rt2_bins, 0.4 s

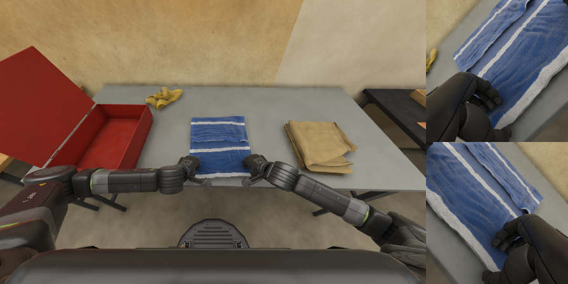R 353 -156 16, 5 1 -100, 95 30 5, 38, tips 15 17 125, 21 70 125, 4 70 125, -13 69 121, -27 73 109. L 346 80 16, 4 -1 -100, -97 23 -5, 36, tips 15 -19 125, 21 -70 126, 4 -70 125, -12 -69 122, -28 -73 110. Base. Head 0 52. Camera 75 0 600, 60 0 -80, 0 -100 0

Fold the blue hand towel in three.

0 130 128 128 128 127 127 193 128 131 128 128 124 128 128 124 128 128 123 128 128 123 128 131 128 128 128 127 128 200 128 124 128 128 134 128 128 132 128 128 133 128 129 134 128 128 128 128 128 128
